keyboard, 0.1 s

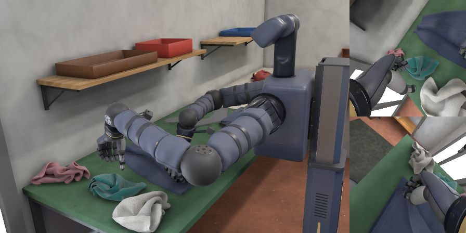R -2 608 1088, 8 99 11, -55 14 -82, 3, tips 16 42 122, 21 59 125, 4 60 125, -13 57 122, -28 60 110. L -215 485 996, 0 100 0, 48 0 -88, 57, tips 15 -11 125, 21 -82 125, 4 -83 125, -13 -83 122, -28 -85 109. Base. Camera 647, -2 32 95, 100 5 0

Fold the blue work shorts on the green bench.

R> r1 s1 z25 thumb 0 -3 0 index 0 2 0 middle 0 2 0 ring 0 2 0 little 0 3 0
